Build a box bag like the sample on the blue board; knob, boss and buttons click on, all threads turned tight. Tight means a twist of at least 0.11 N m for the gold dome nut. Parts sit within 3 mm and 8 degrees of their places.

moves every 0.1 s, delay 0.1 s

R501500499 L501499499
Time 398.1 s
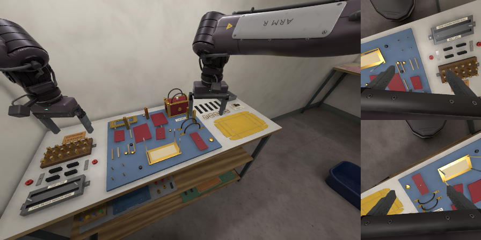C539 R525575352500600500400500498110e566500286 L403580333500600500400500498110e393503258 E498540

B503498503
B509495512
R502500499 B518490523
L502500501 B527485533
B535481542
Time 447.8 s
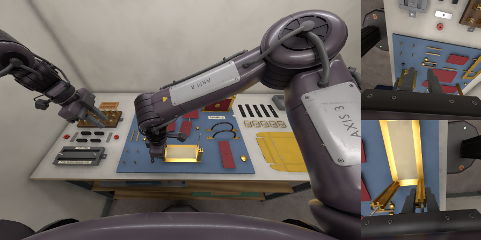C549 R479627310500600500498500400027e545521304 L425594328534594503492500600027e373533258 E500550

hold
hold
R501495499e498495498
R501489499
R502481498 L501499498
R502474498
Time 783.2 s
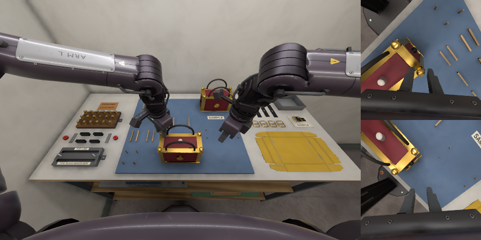C549 R537601314489599501551505586024e608517277 L479612328500600500430500571027e416515297 E500550

R481503493504462496500
R481502493503462496500
R481502493502462497500
R482502493502463497500
R483502493502463497500e476489511
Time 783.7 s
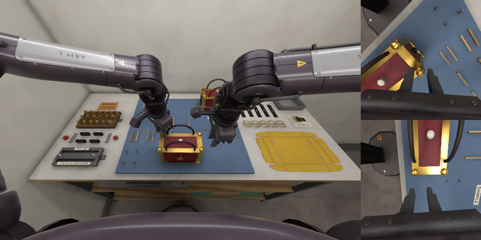C550 R527603311495600501480499598024e596510284 L479612327500600500430500571027e416515297 E500550

R483502493501464497500e476489509
R486502494500470497500e479492508
R488502495500476498500e483495507
R492501497500483499500e489496504
R496500498500490500500
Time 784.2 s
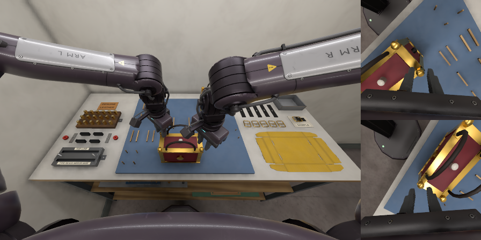C550 R520604308500600500433500574024e586505287 L479612327500600500430500571027e416515297 E500550

R498499498500496500500
hold
hold
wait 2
R501500499
hold
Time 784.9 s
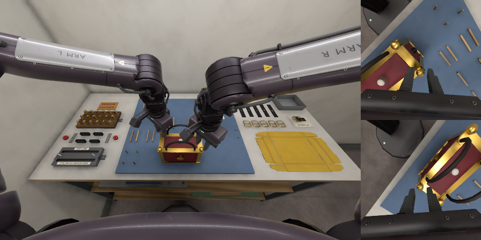C550 R519604308500600500430500572024e585505287 L479612327500600500430500571027e416515297 E500550

R501500499
hold
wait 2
R500502499
R500506499
R500512499
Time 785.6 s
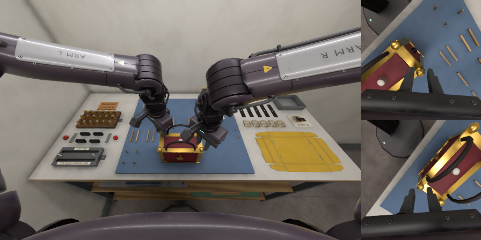C549 R520606308500600500430500572024e585506288 L479612328500600500430500571027e416515297 E500550

R500516498
R500513498
R500508499
R500503499501500500500
hold
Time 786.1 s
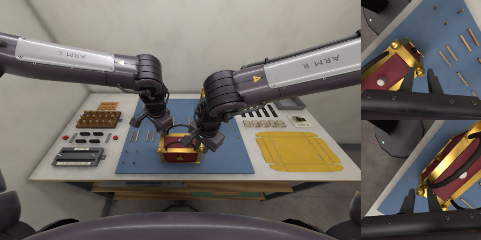C550 R520612308500600500430500572024e584508291 L479612327500600500430500571027e416515297 E500550

hold
hold
R501500499500500500476 L500499499501500500473
R501500499500504500500 L500499498501504501500
R500500499500523500500 L501500498500524501500e506493499
R500500499500545500500 L501501498500545500500
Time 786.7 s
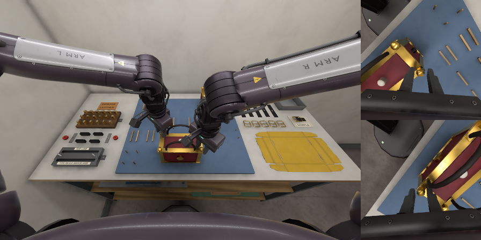C550 R520612308500600500436500577022e585509291 L479612327500600501436499577027e417513297 E500550

R500500499500554500500 L500500499500554500500e507489496
R500500499500555500500 L500500499500556500500
R500500499500556501500e503508504 L500500499500556500500e509489496
R500501499500556500500 L500500499500555500500
R500501499500555500500 L500500499500555500500
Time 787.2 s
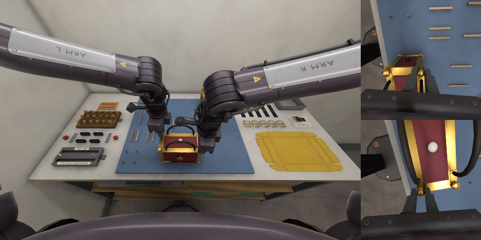C549 R520612308500600500523500597016e587513293 L479612327500600500523500597016e420508295 E500550

R500501500500556500500 L500500499500556500500e506496498
R500501500500556500500 L500500499500556500500
R500501500500556500500e502507503 L500500499500556500500e502501501
R500501500500556500500e498497500 L500500499500556501500e501502502
R500501500500556500500e498496499 L500500499500556500500e500503503
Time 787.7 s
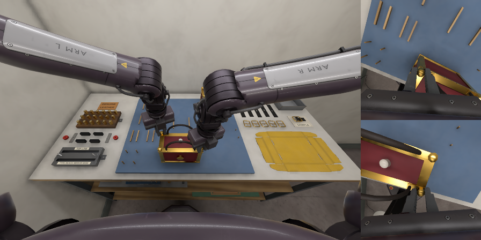C549 R520612308500600500596500527016e588518295 L479612328500600500596500527016e422505293 E500550

R501501500500555500500 L500500499500556500500
R501501500500555500500e501507503 L500500499500555500500e501501501
R501501500500556500500e498497499 L500500499500555500500
R501501500500556499500 L500500499500556500500e500503502
R501501500501556499500 L500500499500556500500
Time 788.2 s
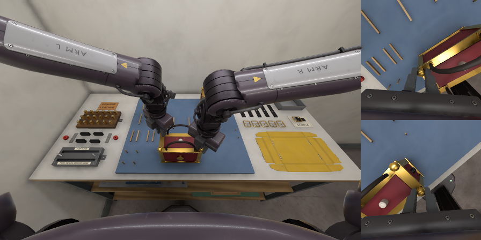C549 R519612308499600499570500429016e588517295 L479612327500600500570500428016e422505293 E500550

R501501500500556500500e499500500 L500500499500555500500e500502502
R502501499500556500500e498495498 L501500499500556500500
R502501499500556499500 L501500499500556500500e501502502
R502501499500555499500 L501500499500556500500
R502501499500551500510e498498500 L500500499500551500510e500503502
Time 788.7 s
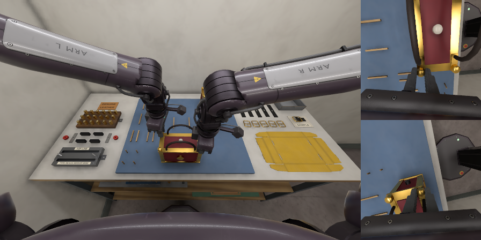C549 R520612308500600500461500408016e589519295 L479612327500600500460500408016e423504293 E500550

R501501499500532500508 L500500499501532500508
R501501499500511499500 L500500499500511500500
Re498498500
R501499498500496500500 L501499499500496500500
R500498498500476500500 L500498498500476500500
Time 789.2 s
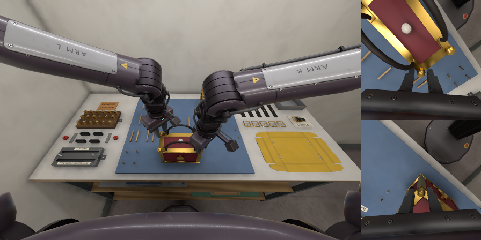C550 R520612308500600500429500430024e588516294 L479612327500600500429500430024e422505293 E500550

R500496498500455500500e497491497 L500496499500455500500
R499493499500446500500e497487494 L499493499501446500500
R499490499500445500500e497487493 L499491499501444500500
R500489498500444500500e498488493 L500489499500444500500
R500489499500444500500e498488493 L501489499500445500500
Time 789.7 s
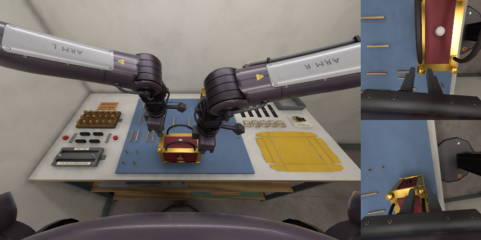C550 R520610308500600500498500400024e587511291 L479610327500600501499501400024e418509294 E500550

R500489499500445500500e497488493 L500489499500445500500
R500490499500445500500e497488492 L500490499500444500500
R500494499501444500500e496489493 L500493499500444500500
R500497499500444500500e496491495 L500498498501444500500e498505502
R500499499500444500500 L500500498501444500500e500501501
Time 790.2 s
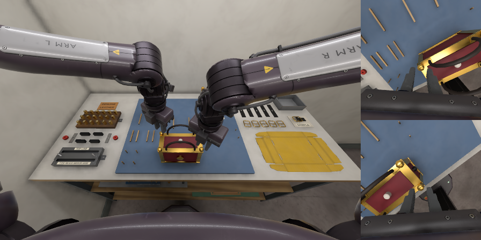C549 R520605308500600500592500461024e585504286 L479604327500600500592500461024e415513296 E500550

R500500499500444500500 L500499499500445500500
R500499499500445500500 L500499499500445500500e502499500
R500500499500445500500e494491495 L500501499500444500500
R500504499500444500500 L500504499500444500500
R500508499500444500500 L500508499500444500500e501505504
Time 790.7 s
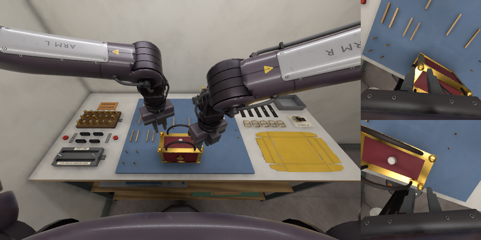C550 R520605308500600500585500553024e583500284 L479605327499600500585500553024e415513296 E500550

R499510500500444501500e491495499 L499511499500445500500e502502502
R500510499500444501500e489495499 L500510499501445500500e500509505
R501510498500445500500e489496501 L500510498501444500500e499513506
R500509498501445500500e495503506 L500509498500444500500e501505504
R500506499501444500500e498504505 L500506499500444499500e501504503
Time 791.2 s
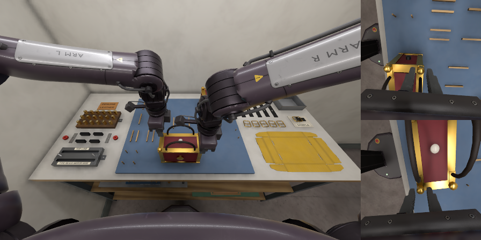C549 R520611308500600500484500599024e578497284 L479611327500600501484499599024e415518298 E500550

R501503499500448500500e498502503 L501502500500448500500e499508503
R500501499500468500500 L500500499500468500500
hold
L500500498
hold
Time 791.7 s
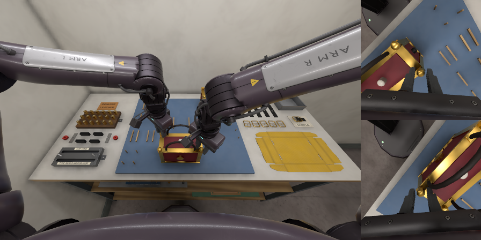C550 R520612308500600500430500571024e577498284 L479612327500600500430499571024e414520299 E500550

R500499499500500500500
hold
R501499499500500500476 L500499499500500500476
hold
R500499498500513500500 L501499499500513500500
R500500498500536500500 L501500499500535500500
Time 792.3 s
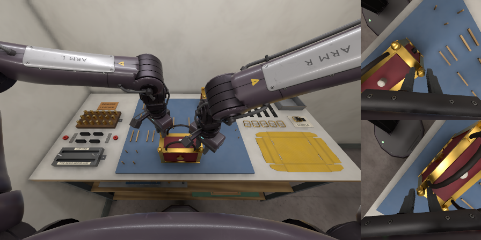C549 R520612308500600500436500577024e578498285 L479612327500600500436500577018e414520299 E500550

R500501499500551500500 L500500499500550500500e505490497
R501501499500555500500 L500500499500555500500
R501501499500555500500 L500500499500556500500
R501501499500556500500e505510507 L500500499500556500500e507489497
R501501499500556500500 L500500499500556500500
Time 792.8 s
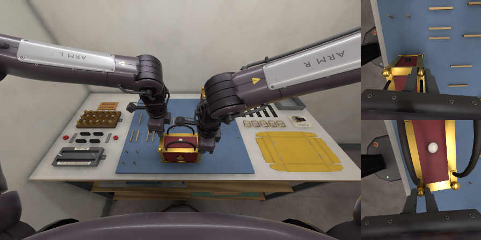C549 R520612308500600500533500595016e582504288 L479612327500600500533500594016e416514297 E500550

R501501499500556500500 L500500499500556500500
R501501499500556500500e504510506 L500500499500555500500e509488496
R501501499500556500500 L500500499500555500500
R501501499500555500500 L501500499501556500500
R501501499500556500500e504510505 L501500499501556500500e510489495
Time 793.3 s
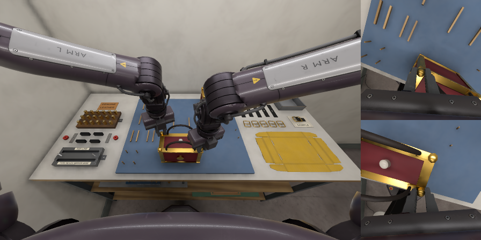C549 R520612308500600500599500517016e585509291 L479612327500600500599500516016e420508295 E500550

R501501499500556500500 L501500499500556500500e508493497
R501501499500556500500 L501500499500556500500e504498500
R501501499500556500500 L501500499501556500500e502501501
R501501499500555500500 L501500499501555500500e502501501
R501501499500556500500 L501500499500555500500e502501502
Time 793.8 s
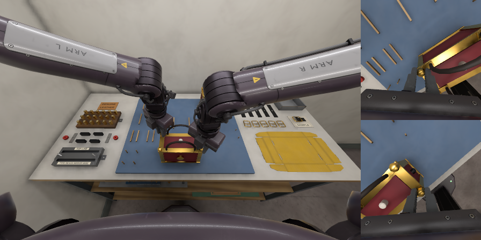C549 R520612308500600500570500428016e586513293 L479612327500600500570500428016e422505293 E500550

R501501499500556500500 L501501499500556500500e502501502
R501501499500556500500 L501501499500556500500e502501502
R501501499500556500500 L501501499500556500500e502501501
R501501499500556500500e502507503 L501501499500556500500e500504502
R501501499500555500500e499498500 L501501499500556500500
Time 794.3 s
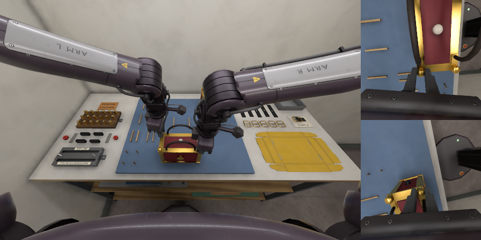C549 R520612308500600500470500405016e588518295 L479612327500600500470500405016e422505293 E500550

R501501499500543500510 L501501499500543500510e504498500
R501501499500520500508 L501501499500520500508
hold
R501501499500500500500
L500499499
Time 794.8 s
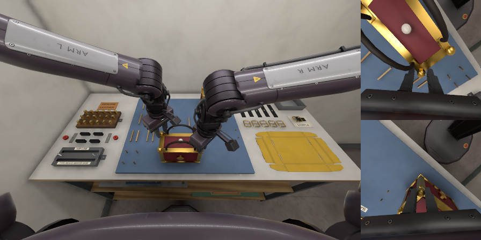C549 R520612308500600500428500430024e588518295 L479613327500600500428500430026e423504293 E500550

hold
R499498498500487500500 L500498498500487500500
R499497498500464500500e497492498 L500497498500464500500
R499495499500449500500 L499495499501449500500
R500492499501445500500e497488494 L499492500501445500500
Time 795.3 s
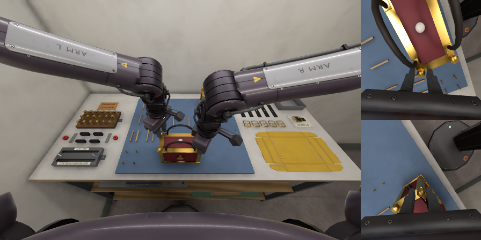C549 R520612308500600500467500406024e587515294 L479612327500600500467500406024e420507294 E500550

R500489499501444500500e498486492 L500490499500445500500
R500489499500445500500e497487492 L500489498500445500500
R500489499500445500500e497488493 L500489499500444500500
R500489499500444500500e497488493 L500488500500444500500
R500491499500444500500e497489493 L500491499500444500500
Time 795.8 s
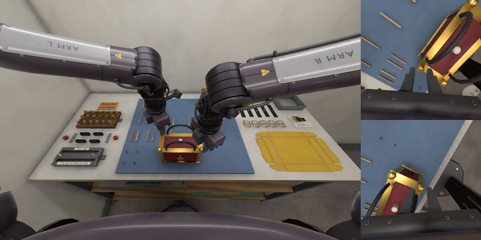C549 R520606308500600500559500419024e587509290 L479606327500600500559500419024e417510295 E500550

R500496499500445500500e496491494 L500496498500445500500
R500499499500444500500e495492496 L500499499500445500500
R500499499500444500500 L500500499500444500500e501501501
R500499499500444500500 L500500499500444500500e502498500
R500500499500445500500 L500499498500445500500e501501501
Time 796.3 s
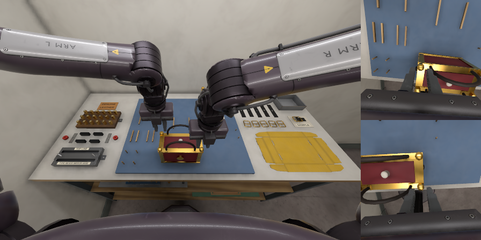C550 R520605308500600500597500524024e584502285 L479605327500600500597500524024e415513296 E500550

R500502499500445500500 L500502498500444500500e502501502
R500506499500444500500 L500507499500444500500
R500509499500444501500 L500510499500445500500e500512507
R500510499500444501500 L500510499500445500500e503505504
R500510499500445500500 L500510499500444500500e503504503
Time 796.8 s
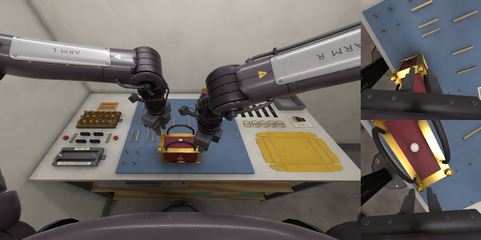C550 R520608308500600500536500593024e581500285 L479608327500600500536500593024e414516297 E500550

R500510498500445500500 L500510499500444500500e501511506
R500508498500444500500e493499502 L500508498500445500500e501509505
R500504499500444501500e498502502 L500504499500444500500e502503502
R500502499500457500500e498501501 L500501499500457500500e501501502
R500500499501480500500 L501499499500480500500
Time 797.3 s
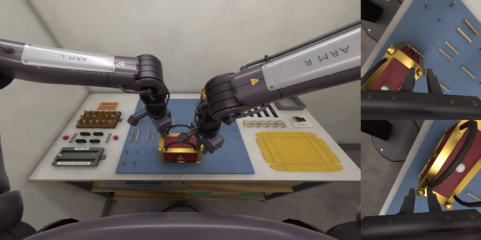C550 R520612308500600500437500578024e577498285 L479612327500600500437500578024e415519299 E500550

hold
hold
hold
R500499499500500500476 L500499499500500500476
R500499499499504500500 L500499499500504500500
R500500499500524500500 L500500498500524500500
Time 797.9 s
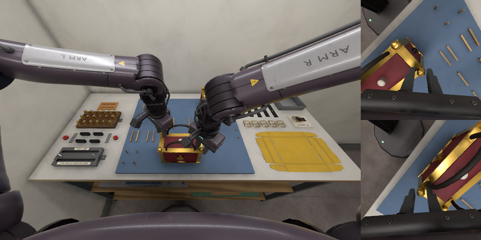C550 R520612308500600500430500572024e577498285 L479612327500600500431500572024e415519299 E500550

R501501499500545500500 L500501498500545500500
R501500498500554500500e507510507 L500501498500554500500e506490497
R500500499500556500500 L500501498500556500500
R500500499500556500500 L500501499500556500500
R500500499500556500500e505509506 L500501499500556500500e507489496
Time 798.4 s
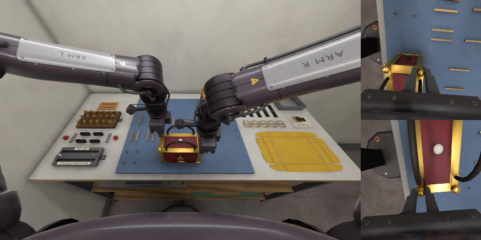C549 R520612308500600500512500599017e580502288 L479612327500600500512500599016e416515297 E500550

R500500499500555500500 L500501499500555500500
R500500499500555500500 L500501499500555500500
R500500499500556500500e504510506 L500501499500556500500e509489496
R500500499500556500500 L500501499500556500500
R500500499500556500500 L500501499500556500500
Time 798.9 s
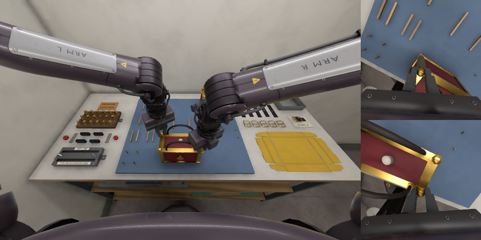C549 R520613308500600500593500537017e584508291 L479612327500600500593500537016e420509295 E500550

R500500499500556500500e503509505 L500501499501556500500e505496499
R501500499500555500500 L500501499501555500500
R501500499500555500500 L501501499500555500500e502501501
R501500499500556500500 L501501499500556500500
R501500499499556500500e502508504 L501501499500556500500e500504503
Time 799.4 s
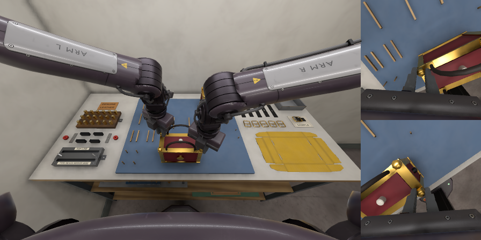C549 R520612308500600500570500428017e587514293 L479612327500600500570500428016e422505293 E500550

R501500499499555500500 L501501499500556500500
R501500499500556500500 L501501499500556500500e500503502
R501500499500556500500 L501501499500556500500
R501500499500556500500e501507504 L501501499500556500500e501502502
R501500499500556500500e498500501 L501501499500555500500
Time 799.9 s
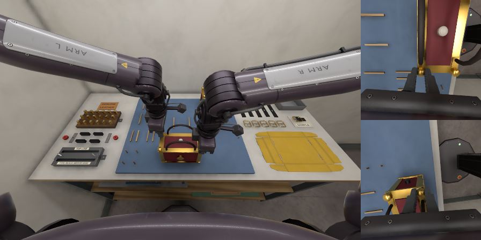C549 R520613308500600500470500405017e588518295 L479612327500600500470500405016e422505293 E500550

R501500499499552500510e497496499 L501501498500551500510e500504503
R501500499499531500507 L501501498500532500508
R501500499500510500500
R501500499500502500500 L501501498500502500500
hold
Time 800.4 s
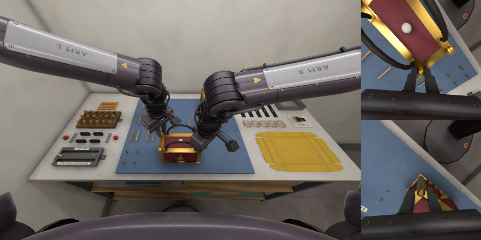C549 R520613308500600500428500431027e588518294 L479613327500600501428500431025e422505293 E500550

hold
R499499499500495500500 L500499499500495500500
R499498498500476500500 L500498499500476500500
R500496498500455500500e496491497 L500496499500455499500
R500493499500446500500e496487495 L499493499500446499500
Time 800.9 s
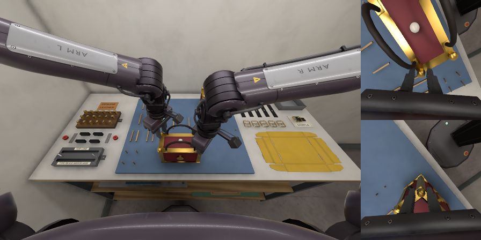C550 R520612308500600499457499410024e587516294 L479612327500600500457500410024e420508294 E500550

R499490499501445500500e497487493 L499490499500445500500
R500489498501444500500e497487492 L500490499500444500500
R500489499500444500500e497487493 L501489499500444500500
R500489499500444500500e497488493 L500489499500444500500
R500490499500445500500e497489493 L500490499500445500500
